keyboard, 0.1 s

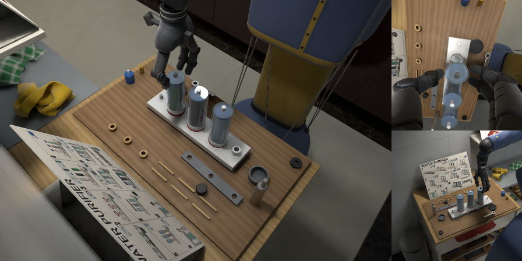R -35 566 589, 0 100 1, 60 -1 80, 57, tips 0 -40 176, 15 39 178, -15 39 178. Camera 760, 3 82 58, 100 -4 0

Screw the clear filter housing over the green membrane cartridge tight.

> q10
